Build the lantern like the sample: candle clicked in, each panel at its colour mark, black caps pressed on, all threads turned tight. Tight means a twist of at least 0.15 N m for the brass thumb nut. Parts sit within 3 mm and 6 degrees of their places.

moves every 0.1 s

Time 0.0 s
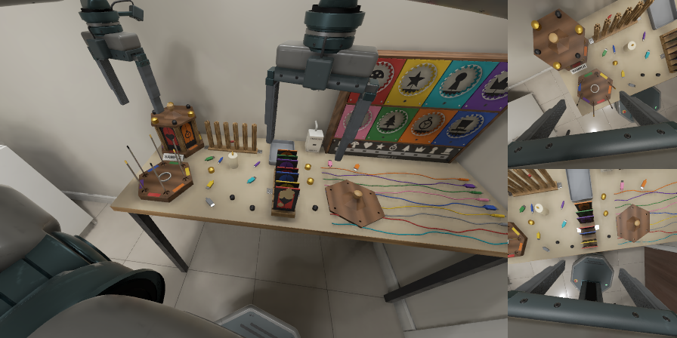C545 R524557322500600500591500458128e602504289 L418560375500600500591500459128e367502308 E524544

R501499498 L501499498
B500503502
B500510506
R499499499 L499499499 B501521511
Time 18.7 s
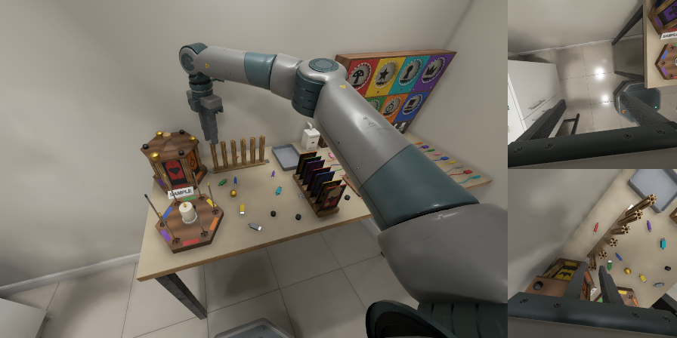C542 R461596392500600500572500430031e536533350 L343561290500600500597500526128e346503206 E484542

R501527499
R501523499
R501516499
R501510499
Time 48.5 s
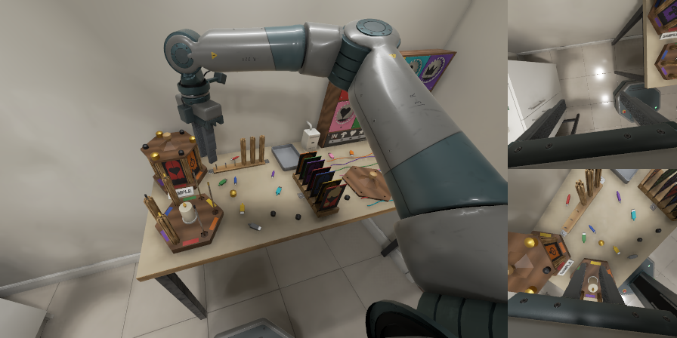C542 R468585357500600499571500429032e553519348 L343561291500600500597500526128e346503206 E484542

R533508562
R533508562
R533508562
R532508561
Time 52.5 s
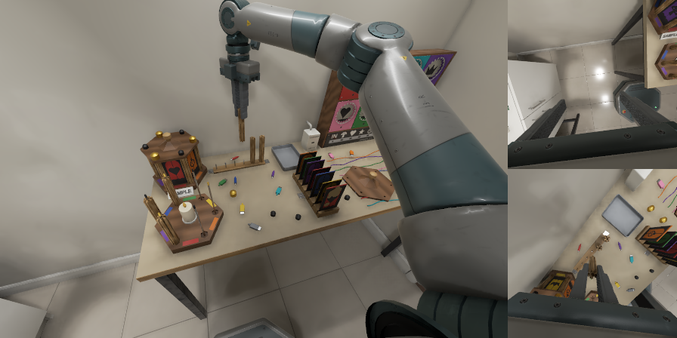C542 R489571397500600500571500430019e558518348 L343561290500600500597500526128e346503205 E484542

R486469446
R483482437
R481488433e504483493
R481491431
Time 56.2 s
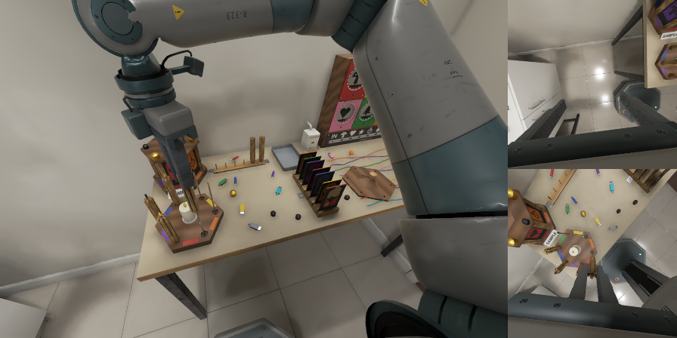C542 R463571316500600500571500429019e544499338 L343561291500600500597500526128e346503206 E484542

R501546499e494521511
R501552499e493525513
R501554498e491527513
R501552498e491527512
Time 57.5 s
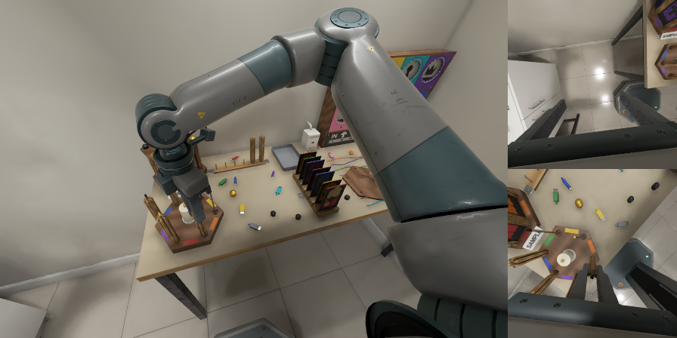C542 R463602315500600500571500429019e540514346 L343561291500600500597500526128e346503206 E484542

R501501498500500500513
hold
hold
hold
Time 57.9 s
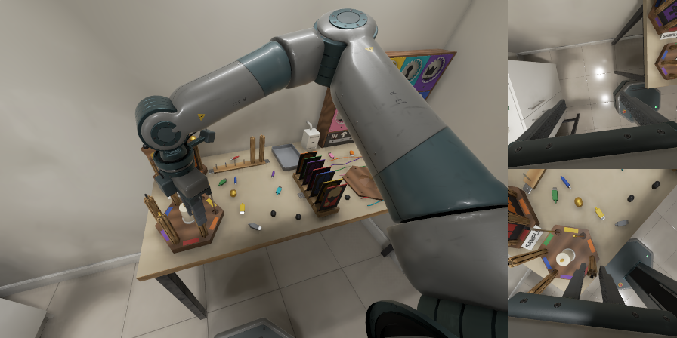C542 R463602315500600500571500429032e539515346 L343561291500600500597500526128e346503206 E484542

R502490500
R501477500
R501459500
R502444501e511471489
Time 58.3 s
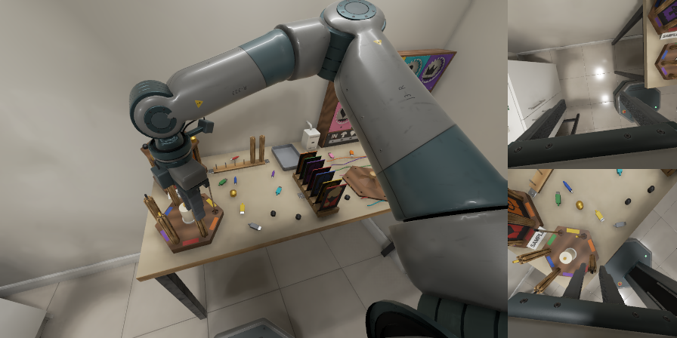C542 R463595315500600500571500429032e541512345 L343561291500600500597500526128e346503206 E484542

R506443511e518474491
R513453528e526484496
R520471545e533499503
R525489557e536511508
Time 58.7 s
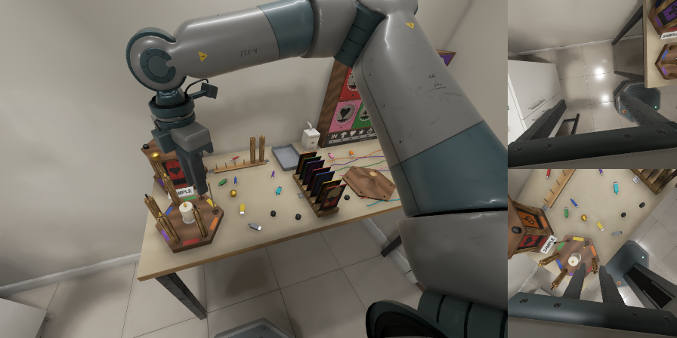C542 R467581325500600500571500429032e548506343 L343561291500600500597500526128e346503206 E484542

R528500563e536517510
R529506565e534520510
R529508566e531521509
R529509566e527521508
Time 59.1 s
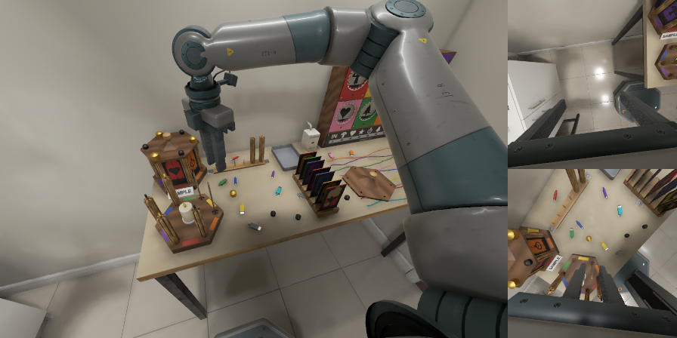C542 R475583345500600500571500429032e560511345 L343561291500600500597500526128e346503206 E484542

R529509566e524520507
R529509567e520519506
R529509567e517518505
R529509566501499500500
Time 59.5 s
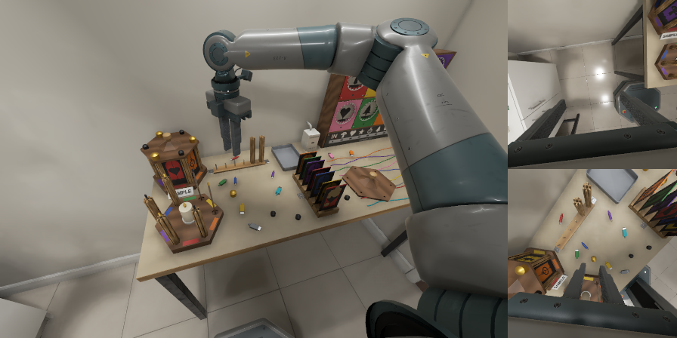C542 R484586367500600499571500429032e567518347 L343561291500600500597500526128e346503206 E484542

R529509566
R529509566
R528509565
R527509562
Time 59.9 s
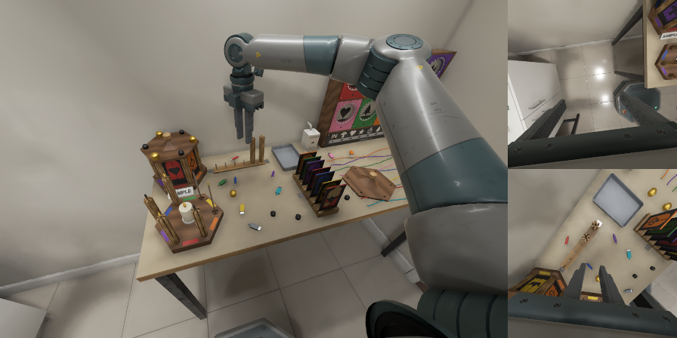C542 R493589387500600499571500430032e570523349 L343561290500600500597500526128e346503206 E484542

R524507555
R520505544
R514503530
R508501516
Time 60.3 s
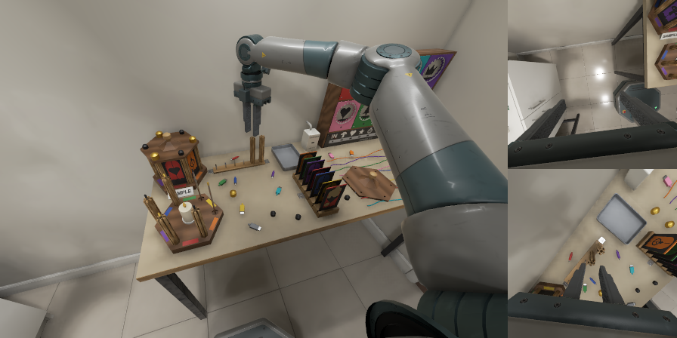C542 R499591401500600499571500430032e568527350 L343561290500600500597500526128e346503205 E484542

hold
R502500502
hold
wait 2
R501506499
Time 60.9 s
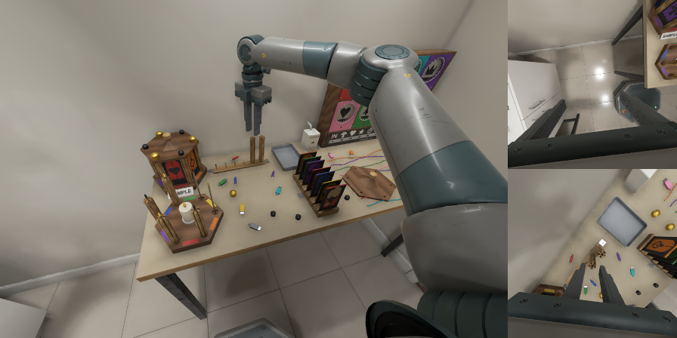C542 R500591402500600500571500430032e568528350 L343561290500600500597500526128e346503205 E484542

R501513499
R501523499
R501529499e499512503
R501528499e499512503
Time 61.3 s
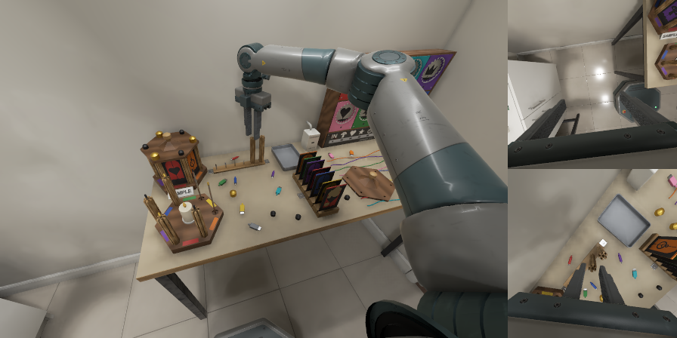C542 R500597402500600500571500430032e568530351 L343561290500600500597500526128e346503206 E484542

R501522499
R501515499
R501510499
R501506499
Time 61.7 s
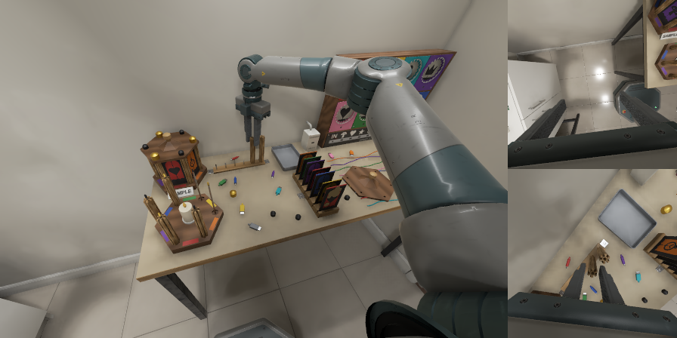C542 R500604402500600500571500430032e568533351 L343561290500600500597500526128e346503205 E484542

hold
hold
R501500499500500500468
hold
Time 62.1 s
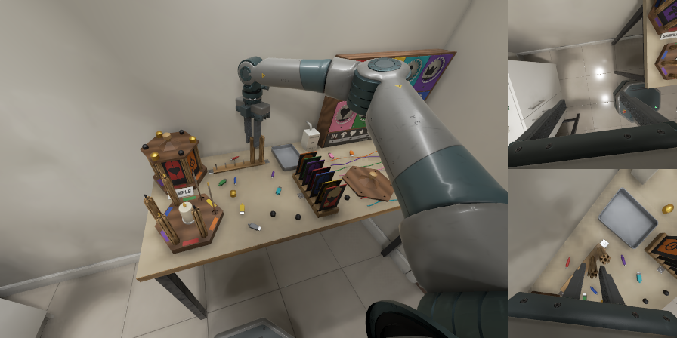C542 R500605402500600500571500430032e569533351 L343561290500600500597500526128e346503205 E484542

R501499499
hold
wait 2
R502485499
R502469499
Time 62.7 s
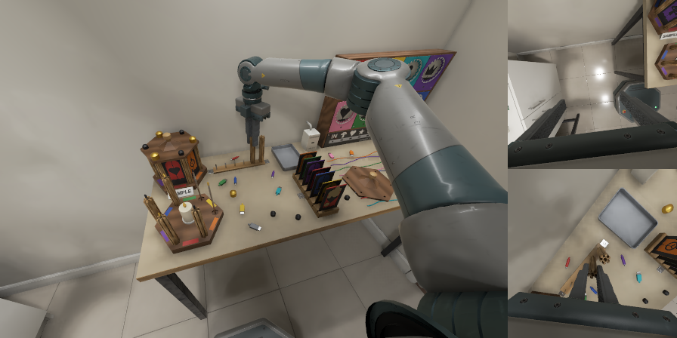C542 R500604402500600500571500430019e568533351 L343561290500600500597500526128e346503205 E484542

R501450499
R501438499
R501432499
R500429498
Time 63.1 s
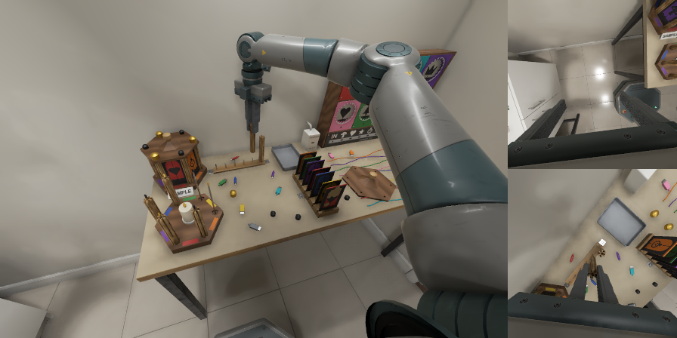C542 R500587402500600500571500430019e567525350 L343561290500600500597500526128e346503205 E484542

R498430493
R495435485
R488450468e493470489
R481467452
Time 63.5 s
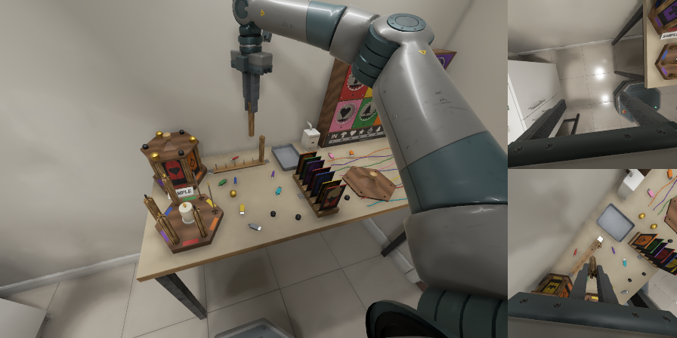C542 R498566398500600500571500430019e564515346 L343561290500600500597500526128e346503205 E484542

R476481441
R474489437
R473493435
R472494434
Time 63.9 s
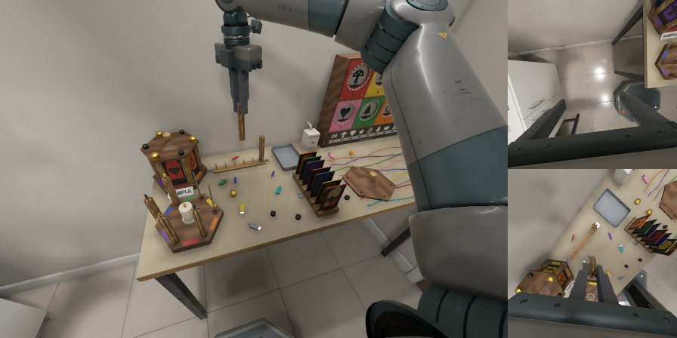C542 R489561380500600501571500430019e565509344 L343561290500600500597500526128e346503206 E484542

R472494433e490484493
R472494433499501501500
R472494433
R472495433
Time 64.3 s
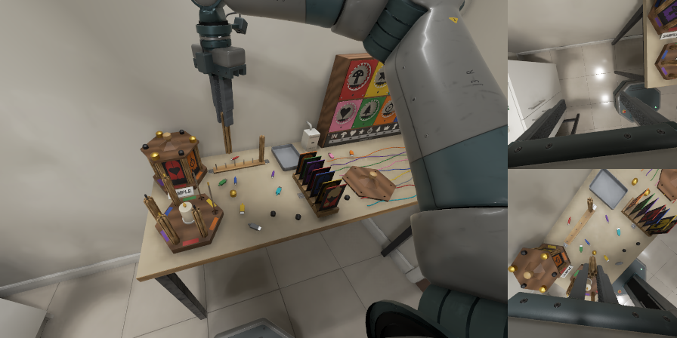C542 R479559359500600501571501429019e562503341 L343561291500600500597500526128e346503206 E484542

R473495436
R475496441
R480497450499500500500
R486498462e483490493
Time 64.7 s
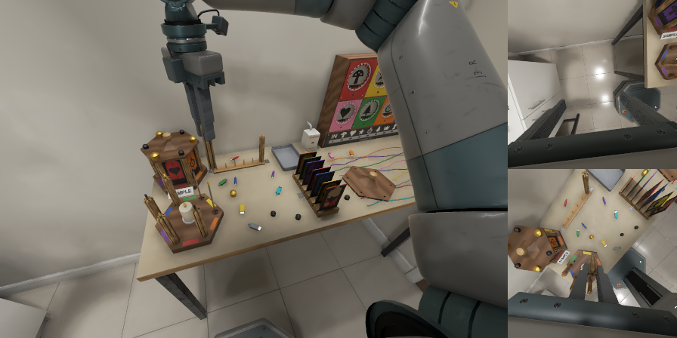C542 R471558341500600501571500429019e556499339 L343561291500600500597500526128e346503206 E484542

R492499476
hold
hold
hold
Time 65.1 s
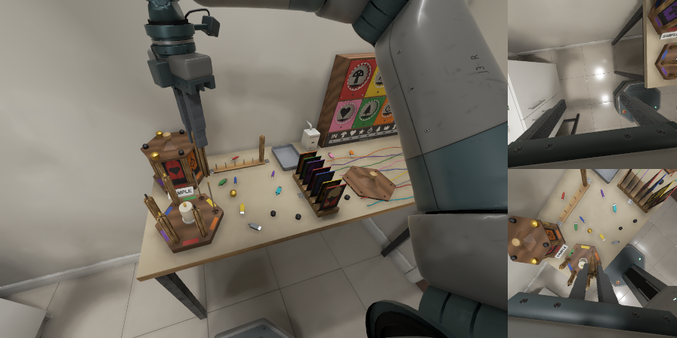C542 R468558335500600500571500429019e553497338 L343561291500600500597500526128e346503206 E484542

hold
R500505498
R500510498
R501514498
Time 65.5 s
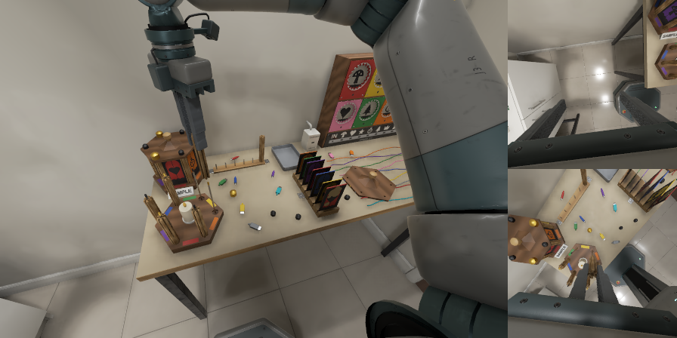C542 R468560335500600500571500429019e553497338 L343561291500600500597500526128e346503206 E484542

R501514499
R502514499
R502514499
R501512499
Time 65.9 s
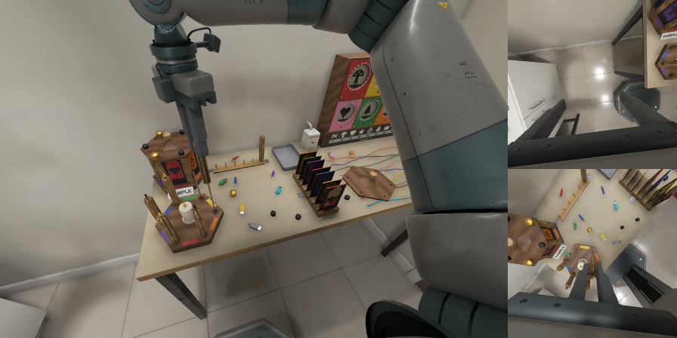C542 R468565335500600500571500429019e553499339 L343561291500600500597500526128e346503206 E484542

R501509499
R501506499
hold
hold
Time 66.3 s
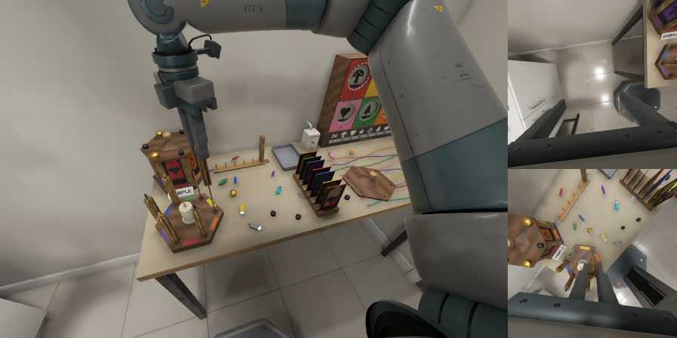C542 R468567335500600500571500429019e553500340 L343561291500600500597500526128e346503206 E484542

hold
hold
R501510498
R501522498
R501537499e497517510
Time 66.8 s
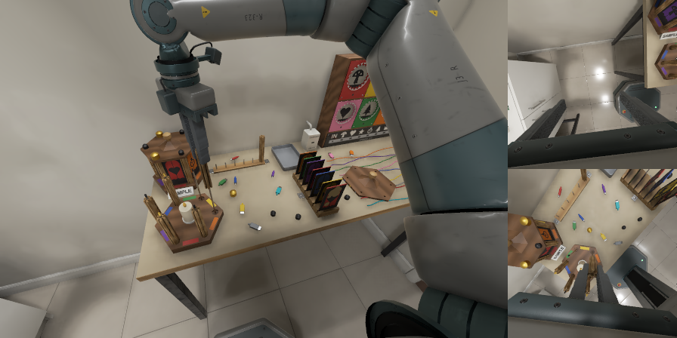C542 R468571335500600501571500429019e553502341 L343561291500600500597500526128e346503206 E484542

R501547499e497522512
R501553499e496526513
R501555498e495529513
R501552498e495528512
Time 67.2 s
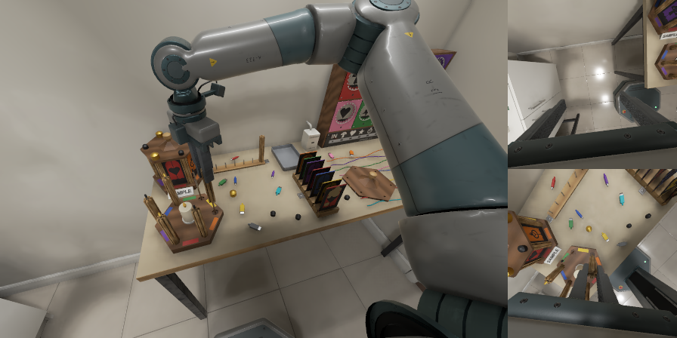C542 R468588335500600500571500429019e552509344 L343561291500600500597500526128e346503206 E484542

R501547498e494526511
R501538498e495522509
R501529498
R500520498
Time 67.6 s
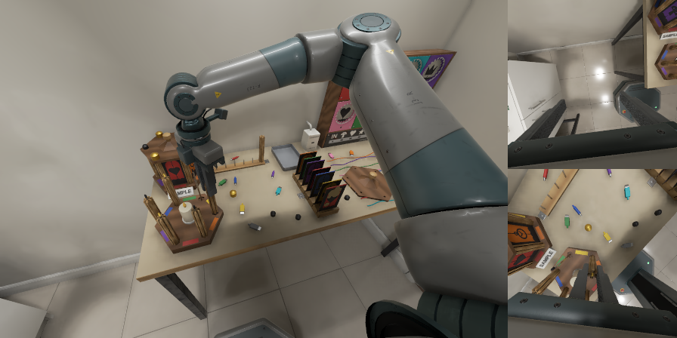C542 R468600335500600500571500429019e551516347 L343561291500600500597500526128e346503206 E484542

R500512498
R500506498
hold
hold
R500501498500500500513
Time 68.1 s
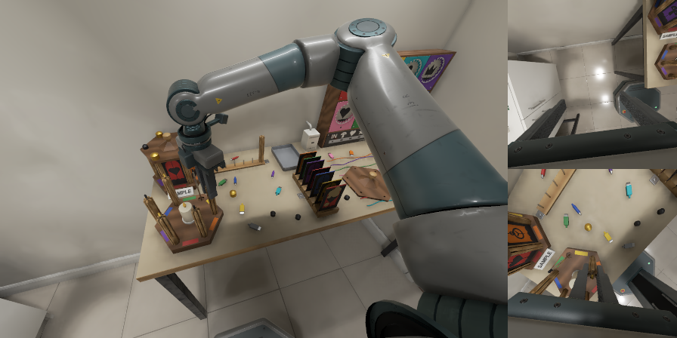C542 R468602335500600500571500429019e550518348 L343561291500600500597500526128e346503206 E484542

hold
R501501499
hold
R503496500
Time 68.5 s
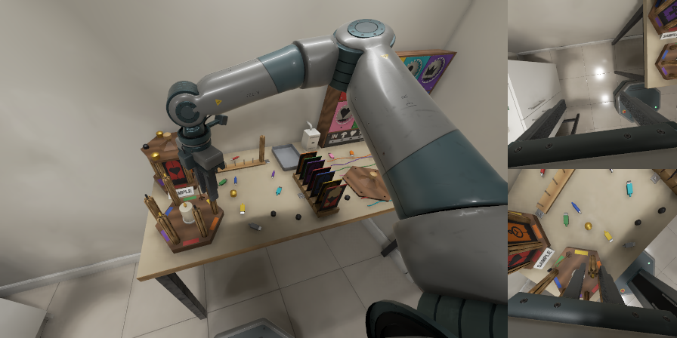C542 R468603334500600500571500429032e550518348 L343561291500600500597500526128e346503206 E484542

R502484500
R501469500
R501452500
R503442503
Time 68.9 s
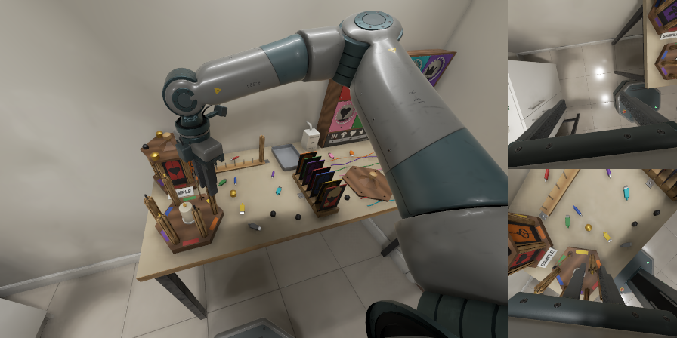C542 R468595335500600500571500429032e551514347 L343561291500600500597500526128e346503206 E484542

R512447517e516478491
R521461533e524488495
R529480548
R534495556
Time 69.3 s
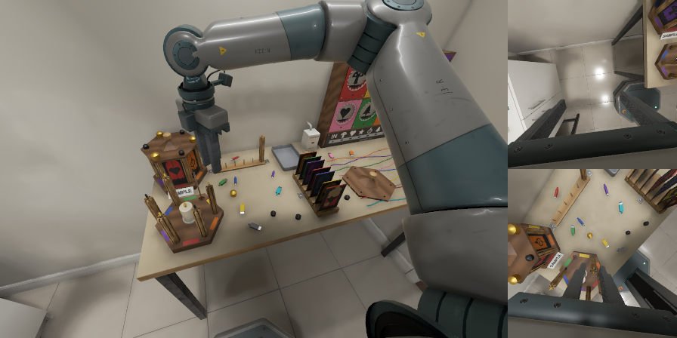C542 R473581343500600500571500429032e558509345 L343561291500600500597500526128e346503206 E484542

R536505560
R537509560
R537510560
R537510561e522517504
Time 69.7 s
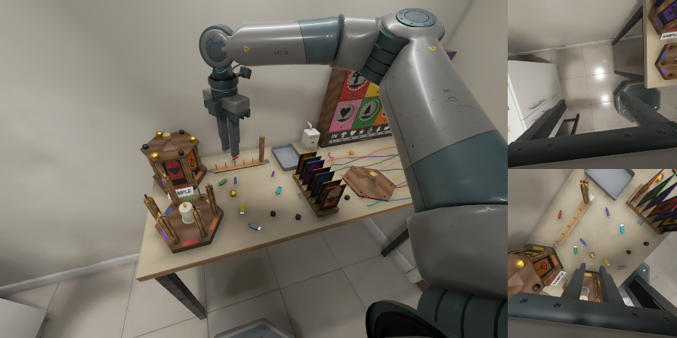C542 R484583362500600499571500429032e568515346 L343561291500600500597500526128e346503206 E484542

R537510561e518517504
R537511562e515515503
R537511561501499500500
R537511561
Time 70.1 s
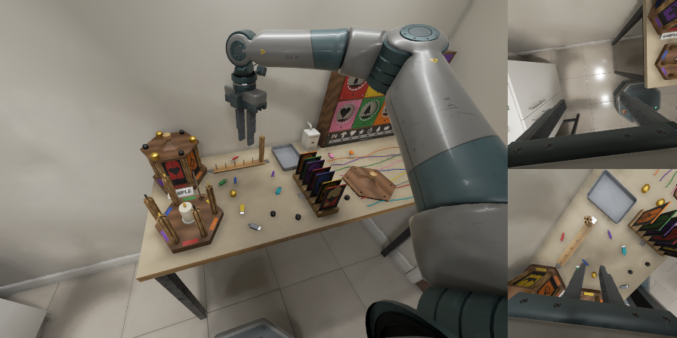C542 R496587382500600499571500429032e574520347 L343561291500600500597500526128e346503206 E484542

R535510559
R533509555
R528508545
R522505534
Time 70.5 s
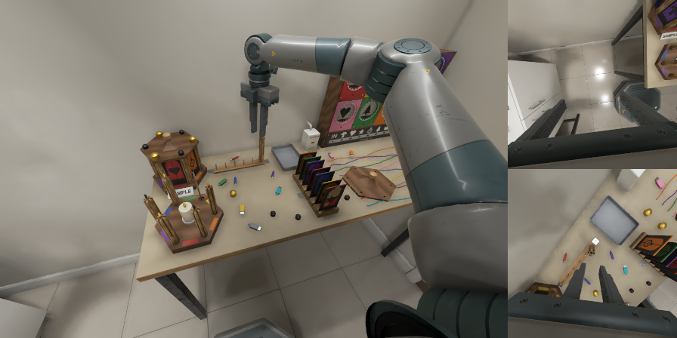C542 R506590399500600499571500430032e575525348 L343561290500600500597500526128e346503205 E484542

R514503521
hold
hold
hold
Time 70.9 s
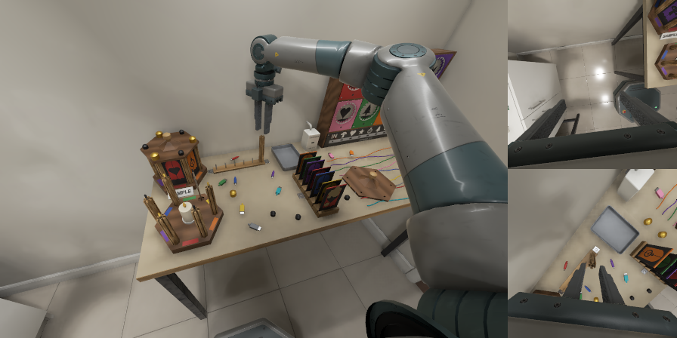C542 R509591405500600500571500430032e574527349 L343561290500600500597500526128e346503205 E484542

hold
R501506499
R501513499
R501523499
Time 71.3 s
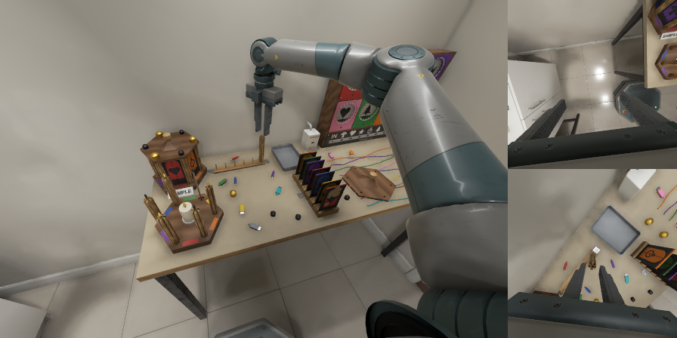C542 R509594405500600500571500430032e574528349 L343561290500600500597500526128e346503206 E484542

R501529499
R501528499
R501523499
R501515499
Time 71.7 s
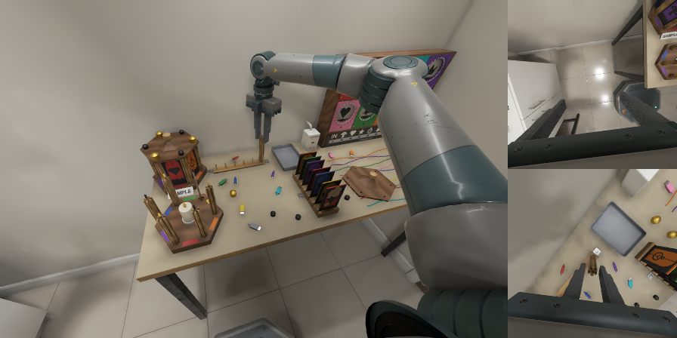C542 R509602405500600500571500430032e575532350 L343561290500600500597500526128e346503205 E484542

R502510499
R501505499
hold
hold
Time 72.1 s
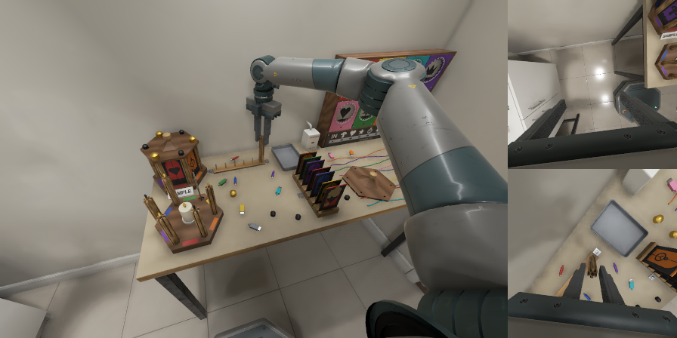C542 R509604405500600500571500430032e575533350 L343561290500600500597500526128e346503205 E484542

R501500500500500500468
hold
hold
hold
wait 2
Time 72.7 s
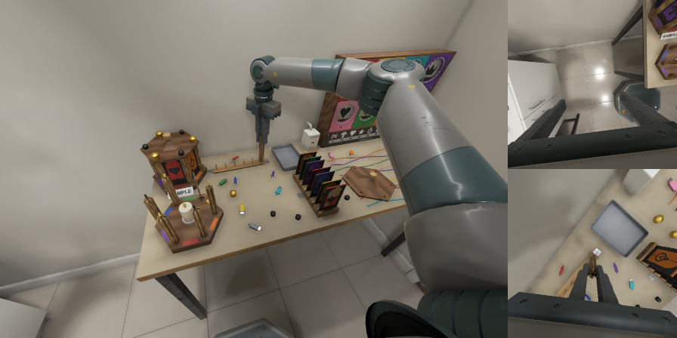C542 R509604405500600500571500430019e575534350 L343561290500600500597500526128e346503206 E484542

R502485499
R501469499
R500449498e493474495
R498439495e490467493
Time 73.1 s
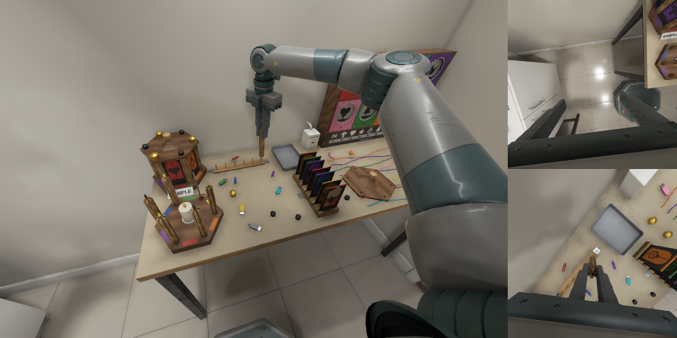C542 R509595404500600500571500430019e575530349 L343561290500600500597500526128e346503205 E484542

R488439485e487467493
R477446473
R466457462
R459467455
